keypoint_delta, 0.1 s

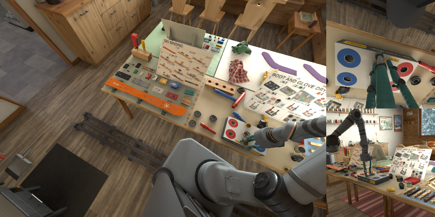R 543 759 116, 0 100 0, -84 0 -54, 35. Base. Camera 827, 0 90 43, 100 0 0

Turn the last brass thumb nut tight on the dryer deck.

R500500500483499517516499483 B500500500
